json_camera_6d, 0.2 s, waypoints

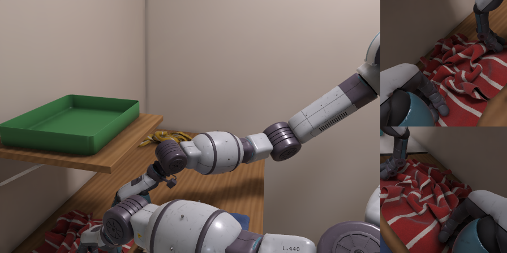R -186 306 1057, -7 94 33, -99 -3 -12, 35, tips 21 30 153, 30 85 154, 6 86 154. L -230 373 863, -6 93 35, 83 24 -50, 34, tips 22 -31 153, 30 -86 155, 6 -86 155. Base. Camera 669, 4 -94 -33
{"right": {"position": [-0.186, 0.306, 1.057], "rotation": [0.105, 0.337, -0.936, -0.992, -0.026, -0.121], "gripper": 0.035, "thumb": [0.021, 0.030, 0.153], "index": [0.030, 0.085, 0.154], "middle": [0.006, 0.086, 0.154]}, "left": {"position": [-0.230, 0.373, 0.863], "rotation": [0.553, -0.264, 0.790, 0.831, 0.241, -0.501], "gripper": 0.034, "thumb": [0.022, -0.031, 0.153], "index": [0.030, -0.086, 0.155], "middle": [0.006, -0.086, 0.155]}, "base": [0.000, 0.000, 0.000]}

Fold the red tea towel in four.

{"right": {"position": [-0.187, 0.313, 1.059], "rotation": [0.105, 0.337, -0.936, -0.993, -0.019, -0.118], "gripper": 0.035, "thumb": [0.021, 0.031, 0.153], "index": [0.029, 0.085, 0.154], "middle": [0.006, 0.086, 0.154]}, "left": {"position": [-0.230, 0.379, 0.866], "rotation": [0.554, -0.262, 0.790, 0.830, 0.241, -0.502], "gripper": 0.035, "thumb": [0.021, -0.031, 0.153], "index": [0.029, -0.085, 0.155], "middle": [0.006, -0.085, 0.155]}, "base": [0.000, 0.000, 0.000]}
